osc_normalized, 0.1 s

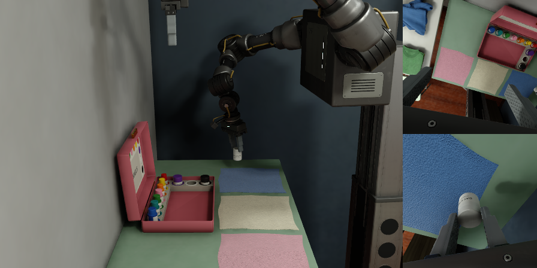R 342 -341 109, -16 -10 -98, 54 -84 0, 33. L 587 236 617, 0 0 -100, 0 -100 0, 110. Camera 575 1427 723, -5 -95 -30, -100 6 -2

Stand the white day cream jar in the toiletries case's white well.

[0.098, 0.068, 0.022, 0.001, 0.000, -0.024, 0.44, 0.000, 0.000, 0.000, 0.000, 0.000, 0.000, -1.00]
